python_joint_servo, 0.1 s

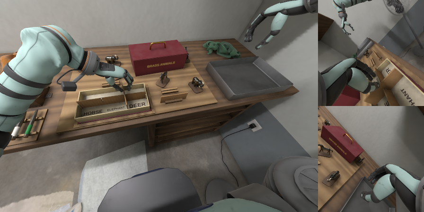R joints 76 116 -37 110 129 -86 50, 469 -410 247, 0 0 -100, 100 0 0, 32, tips 13 17 104, 18 62 105, 4 62 105. L joints 72 42 -32 107 116 -91 9, 486 20 98, 2 -16 -99, -6 99 -16, 14, tips 13 -26 104, 17 -52 105, 4 -52 106. Torso joints 152. Base. Camera 199 -22 399, 52 -18 -84, -24 -97 6
right.servo_j([1.323, 2.024, -0.646, 1.917, 2.249, -1.495, 0.879])
right.gripper.move(0.032)
right.move_thumb(0.013, 0.017, 0.104)
right.move_index(0.018, 0.062, 0.105)
right.move_middle(0.004, 0.062, 0.105)
left.servo_j([1.254, 0.741, -0.566, 1.876, 2.033, -1.583, 0.165])
left.gripper.move(0.014)
left.move_thumb(0.013, -0.026, 0.104)
left.move_index(0.017, -0.052, 0.105)
left.move_middle(0.004, -0.052, 0.106)
torso.move(0.152)
base.move(0.000, 0.000, 0.000)

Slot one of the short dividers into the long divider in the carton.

right.servo_j([1.323, 2.025, -0.646, 1.917, 2.250, -1.494, 0.878])
left.servo_j([1.222, 0.715, -0.533, 1.848, 2.072, -1.568, 0.074])
